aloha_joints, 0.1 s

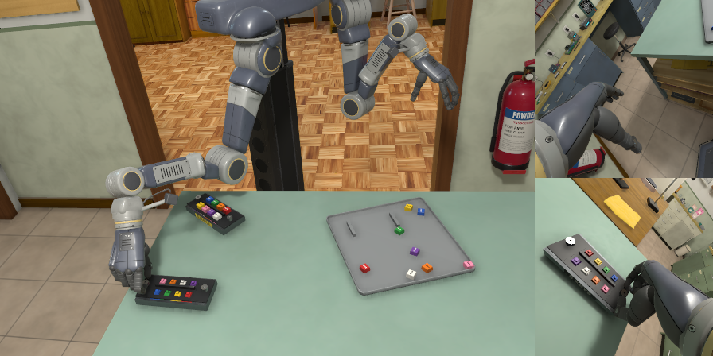R joints 90 39 1 68 25 -80 -43, 168 -735 29, -1 0 -100, 70 -71 -1, 10, tips 18 29 106, 17 65 108, 6 43 74, -10 40 66, -22 39 59. L joints -23 12 26 138 -3 -111 -6, 371 200 138, 0 0 -100, -100 0 0, 96, tips 15 12 123, 21 -106 124, 4 -106 125, -13 -107 122, -28 -104 102. Torso joints 558. Base. Camera 940 -1014 775, -62 56 -55, 72 68 -12
[-0.401, 0.204, 0.459, 2.402, -0.047, -1.940, -0.112, 1.00, 0.015, 0.012, 0.123, 0.021, -0.106, 0.124, 0.004, -0.106, 0.125, -0.013, -0.107, 0.122, -0.028, -0.104, 0.102, 1.567, 0.679, 0.015, 1.185, 0.432, -1.395, -0.759, 0.10, 0.018, 0.029, 0.106, 0.017, 0.065, 0.108, 0.006, 0.043, 0.074, -0.010, 0.040, 0.066, -0.022, 0.039, 0.059, 0.558, 0.000, 0.000, 0.000]

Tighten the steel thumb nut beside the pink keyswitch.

[-0.400, 0.204, 0.460, 2.402, -0.045, -1.940, -0.113, 1.00, 0.015, 0.012, 0.123, 0.021, -0.106, 0.124, 0.004, -0.106, 0.125, -0.013, -0.107, 0.122, -0.028, -0.104, 0.102, 1.622, 0.809, -0.004, 0.965, 0.604, -1.518, -1.150, 0.10, 0.018, 0.029, 0.106, 0.017, 0.065, 0.108, 0.006, 0.043, 0.074, -0.010, 0.040, 0.065, -0.022, 0.039, 0.060, 0.558, 0.000, 0.000, 0.000]
